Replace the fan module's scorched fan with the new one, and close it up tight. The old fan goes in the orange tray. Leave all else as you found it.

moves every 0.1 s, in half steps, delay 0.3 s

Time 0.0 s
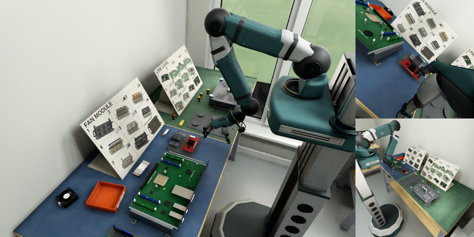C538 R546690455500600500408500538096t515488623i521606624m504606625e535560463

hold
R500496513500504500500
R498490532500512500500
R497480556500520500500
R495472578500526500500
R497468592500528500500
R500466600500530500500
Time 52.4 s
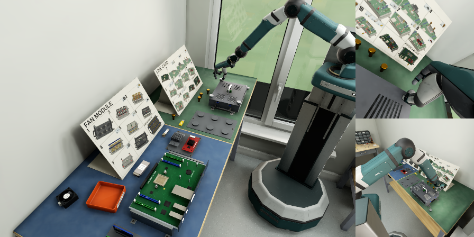C538 R572689603500600500419500559024t521518625i515570625m506543574e643568557

R559500462t496512499
R537498460t500504500
R497498479500496500500t503499500
R477502482t503497500
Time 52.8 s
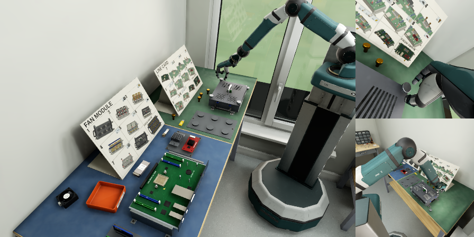C538 R580689602500600500420500561017t512525624i515570625m506543574e646565557

R479500474500494500500i502494499
R489500463500494500500i502492499
R492500467500494500500i502490499
R465502503i502487498
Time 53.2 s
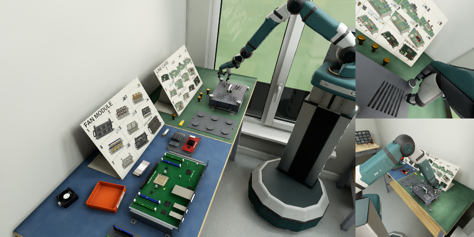C538 R578689599499600500419500559021t515524624i514577626m506543574e645564555

R439502539i501490498
R461500539498502499500i500499500
R506500521500504500500i499504501
R523496516502504501500
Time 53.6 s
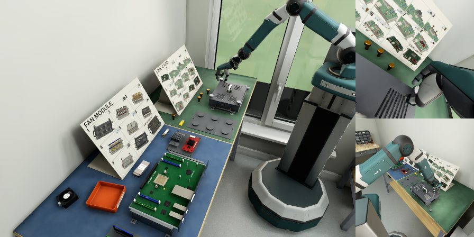C538 R570689599500600500417500556016t515524624i516566624m506543574e642568555

R521498521500504500500t495502500
R509500531500504500500
R507500530500504500500t492507499
R535500497t492512498
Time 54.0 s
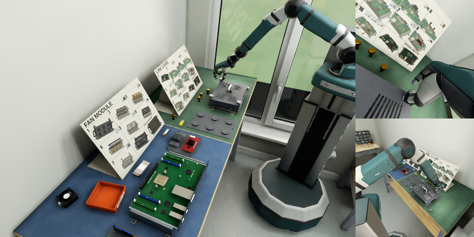C538 R572689603500600499419500559024t521518625i515569625m506543574e643568557

R559500460t496512498
R537498460502498501500t501503499
R495498478500496500500t503499500
R477502482498496499500t503497501
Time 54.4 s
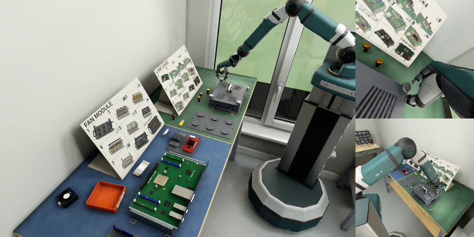C538 R580689602500600500421500561017t512525624i515570625m506543574e646565557

R479500474500494500500i502494500
R489500463500494500500i502492499
R496500467500494500500i502489499
R492502503500500500500i502487498
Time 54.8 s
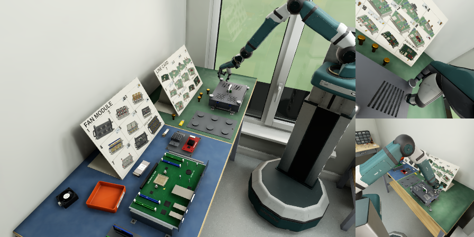C538 R578689599500600500419500559022t515524624i514577626m506543574e645564555

R486502538498504499500i501490498
R489500537i500494499
R498500519500502500500i499498500
hold
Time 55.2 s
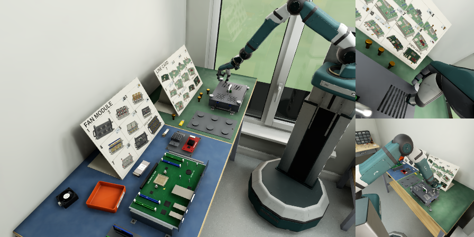C538 R575689598500600500418500558017t515523625i517567625m506543574e644565555

Ri499503501
R504500500i499504501
R524500501500502500500i499504500
R538498499500504500500
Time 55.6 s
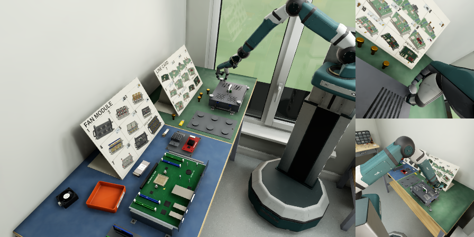C538 R575689600500600500419500559016t515523625i516566625m506543574e644566556

R523498493
R498500490500498500500
R487500485500496500500i501492499
R487500480500496500500i502491499
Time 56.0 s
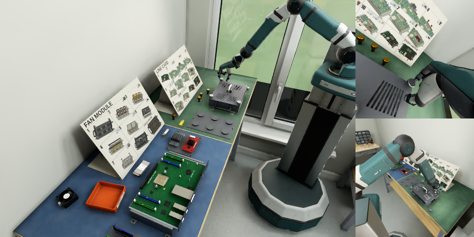C538 R580689600500600500420500560022t515523625i514577626m506543574e646564556

R491500473500496500500i502490499
R490500475498496499500i502488499
R470500503i502486499
R448500533
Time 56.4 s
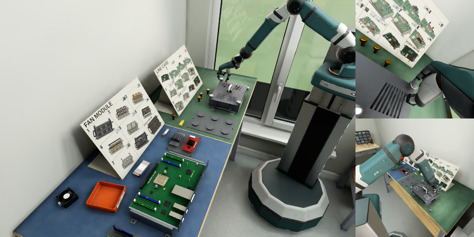C538 R577689598499600500419499558022t515523625i514577626m506543574e644564555

R466500533500500500500i500498500
R500500518500502500500i499504500
R515498514t498504499i499506500
R514500518502504501500t496505499
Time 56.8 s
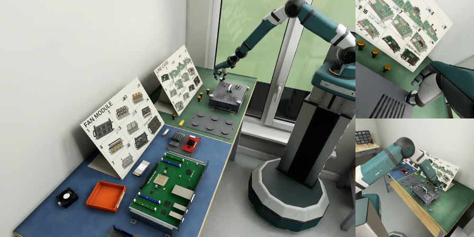C538 R570689601501600499418501557019t517520625i516564625m506543574e642568556

R508500524t494505499
R507500521502504501500t493508499
R529500494t493512498
R552500467t497512498
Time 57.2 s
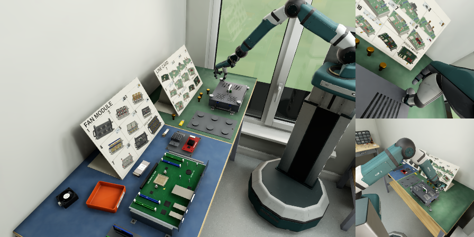C538 R573689604500600499420501559026t519516625i515570625m506543574e643568557

R534498467500498500500t500504499
R501498480t502498501
R486502484498496499500t503496501i501494500
R484502479500494500500i502492500
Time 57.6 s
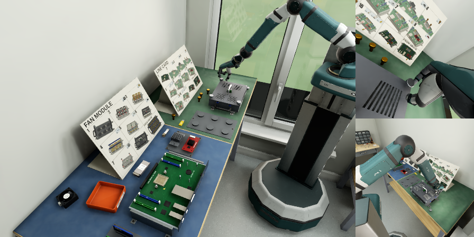C538 R580689601499600500420499560017t512527623i514576626m506543574e646564556

R489500472500494500500i502491499
R490500475i502489499
R469502505i502487498
R448502533i501488498
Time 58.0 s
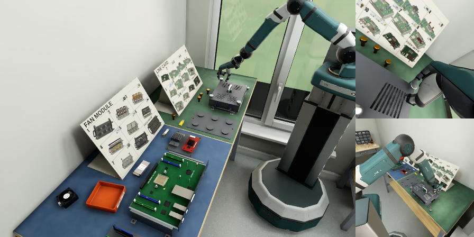C538 R577689597499600500418499558022t515524624i514578626m506543574e644564555

R467500531i500498500
R500500518500502500500i499504501
R515498514i499505501
R515500519500504500500t495504499
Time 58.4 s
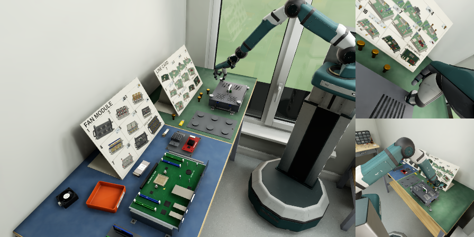C538 R570689601500600499418501557019t517520625i516565624m506543574e642568556

R508500524500504500500t494505499i500502500
R503500521t493508499
R507498495t493512499
R512498470502496501500t496513499
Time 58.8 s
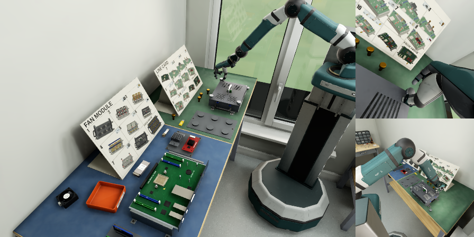C538 R573689604500600499420501560026t519516625i515570625m506543574e643568557

R509498473t499511499
R503500488t501506499
Rt502501500
Rt503500500i500496500
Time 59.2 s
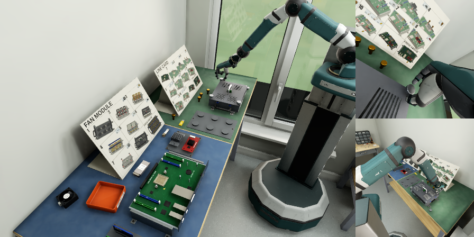C538 R575689601500600500419500558015t511527624i516570625m506543574e644566556

Rt503498501
Ri499496500
Ri499495500
Ri500495500
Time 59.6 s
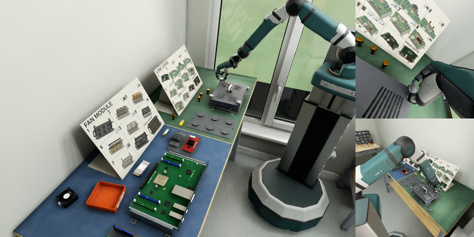C538 R575689601500600500419500558013t514528624i516568625m506543574e644566556

Ri500495500
Rt501504499i501497499
Rt501508498i501494498m500500498
Rt501511497i502490497m500500497
Rm500500497
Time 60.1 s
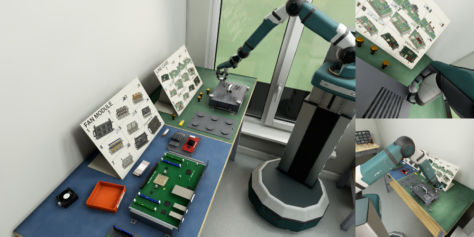C538 R575689601500600500419500558010t515529624i515564625m506543573e644566556

Rt501510498i502489497m500500497
Rm500500497
Rm500500497
Rm500500497
hold
Ri501490497m500500501
Rt500500499i500500499m500500503
